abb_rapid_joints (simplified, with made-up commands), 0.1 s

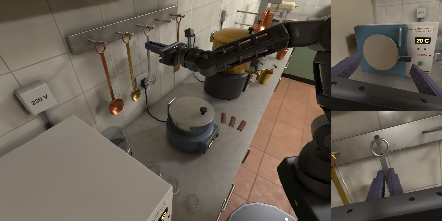R joints 43 8 23 101 -144 42 -52, 615 -612 1263, 68 -74 0, -74 -68 0, 11. L joints 2 3 -27 144 115 61 -2, 522 212 1083, 88 -46 -7, -46 -85 -27, 110. Torso joints 555. Camera 652 78 1517, -11 -74 -66, -99 15 0
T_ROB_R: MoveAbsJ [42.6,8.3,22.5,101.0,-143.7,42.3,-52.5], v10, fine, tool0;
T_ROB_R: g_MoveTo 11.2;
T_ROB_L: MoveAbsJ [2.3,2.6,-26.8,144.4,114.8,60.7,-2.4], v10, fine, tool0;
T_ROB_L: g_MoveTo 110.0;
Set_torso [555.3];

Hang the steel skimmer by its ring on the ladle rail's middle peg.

T_ROB_R: MoveAbsJ [42.6,8.3,22.5,101.0,-143.8,42.3,-52.4], v20, fine, tool0;
T_ROB_R: g_MoveTo 32.2;
